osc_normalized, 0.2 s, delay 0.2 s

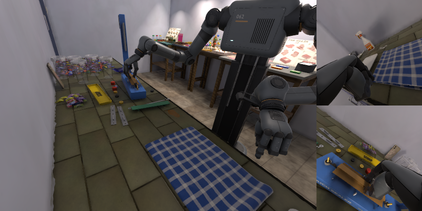R 497 -510 88, 0 1 -100, 91 -41 0, 11, tips 16 32 124, 25 60 125, 6 60 125, -13 42 57. L 599 253 72, 31 15 -94, -85 -40 -34, 0, tips 24 -44 81, 24 -47 124, 6 -44 75, -13 -41 67. Base. Camera 1031 228 395, -64 -59 -50, -69 72 4

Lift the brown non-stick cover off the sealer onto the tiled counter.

[0.000, 0.000, 0.000, 0.000, 0.000, 0.000, 1.00, 0.000, 0.000, 0.000, 0.000, 0.000, 0.000, 0.000, 0.000, 0.000, 0.000, 0.000, 0.000, 0.000, 0.000, 0.000, 0.000, 0.000, 0.000, 1.00, 0.000, 0.000, 0.000, 0.000, 0.000, 0.000, 0.000, 0.000, 0.000, 0.000, 0.000, 0.000, 0.000, 0.000, 0.000]
